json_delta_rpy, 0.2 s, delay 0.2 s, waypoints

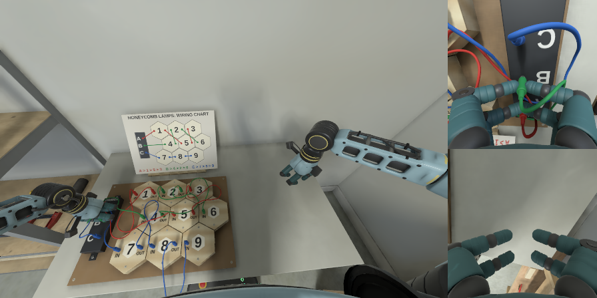R 403 -302 171, -2 -1 -100, 34 -94 0, 25, tips 18 -20 109, 19 21 109, -19 20 109, -19 -19 109. L 371 441 49, 6 -7 -100, 6 100 -7, 5, tips 19 10 107, 19 -11 108, -19 -5 109, -19 5 109. Base. Head -5 48. Camera 131 -7 672, 67 -6 -74, -9 -100 0

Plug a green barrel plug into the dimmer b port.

{"right": {"position": {"x": 0.1, "y": 0.9, "z": 0.2}, "rotation": {"roll": 0.3, "pitch": 0.0, "yaw": 0.4}, "index": {"index_x": 0.0, "index_y": 0.1, "index_z": 0.0}, "middle": {"middle_x": 0.0, "middle_y": 0.1, "middle_z": -0.1}, "ring": {"ring_x": 0.0, "ring_y": 0.7, "ring_z": -0.6}}, "left": {"position": {"x": -0.3, "y": -0.4, "z": -16.1}, "grip": 0.00, "thumb": {"thumb_x": 0.0, "thumb_y": -11.1, "thumb_z": -9.0}, "index": {"index_x": 0.0, "index_y": 19.0, "index_z": -18.2}, "middle": {"middle_x": 0.0, "middle_y": 20.0, "middle_z": -21.0}, "ring": {"ring_x": 0.0, "ring_y": -20.0, "ring_z": -21.0}}, "base": {"forward": -0.2, "left": 0.0, "turn_left": 0.0}}
